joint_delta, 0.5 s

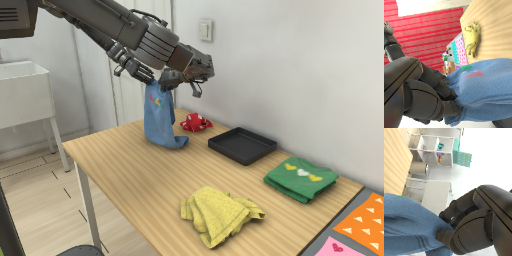R joints 52 30 -72 59 135 -69 -161, 527 -61 1018, 36 71 -60, -82 55 15, 0, tips 15 36 103, 23 47 106, 3 48 106, -11 41 103, -23 42 92. L joints 75 39 -121 84 19 29 -17, 521 61 1019, 63 -53 -57, 58 81 -10, 0, tips 12 -34 106, 19 -44 106, 3 -44 106, -11 -39 103, -24 -40 92. Torso joints 936. Base. Camera -44 -885 1311, 58 70 -42, 77 -64 -1

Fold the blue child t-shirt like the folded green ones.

R423537447576470581519500t501521489i493485493m501492496r500501500l500500500 L369511532524508448409500t503473487i497517493m501508496l500500500 B500500500
